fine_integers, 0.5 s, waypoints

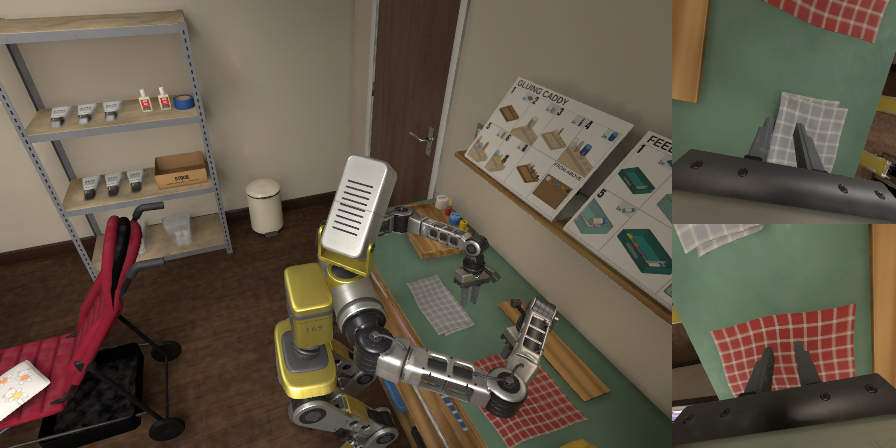R 505 -196 71, -8 9 -99, 99 9 -8, 28. L 487 20 74, -5 -25 -97, -99 -9 7, 28. Base. Camera -181 -761 1093, 20 77 -60, 97 -24 0
50514,-19553,7104,-20368,-22230,-183,2793,48675,1966,7359,21555,-19605,1930,2814,0,0,0

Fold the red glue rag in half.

51319,-33510,8268,-20654,-22457,-854,3093,49465,-11411,8543,20724,-18861,4384,3114,-2,-2,0
